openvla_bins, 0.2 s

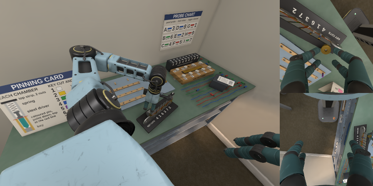R 220 144 155, 0 68 73, -51 -63 59, 112, tips 19 -66 131, 19 66 131, -19 66 131, -19 -66 131. L 57 76 576, -8 66 75, -31 70 -65, 30, tips 19 23 131, 19 -23 131, -19 -23 131, -19 23 131. Base. Head 59 47. Camera 618, 0 -68 -73

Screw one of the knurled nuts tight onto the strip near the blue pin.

128 128 128 128 128 128 255 128 128 128 128 128 128 128 128 128 128 128 128 128 133 124 128 67 62 69 128 128 128 128 128 128 128 128 128 128 128 128 128 128 128 128 128
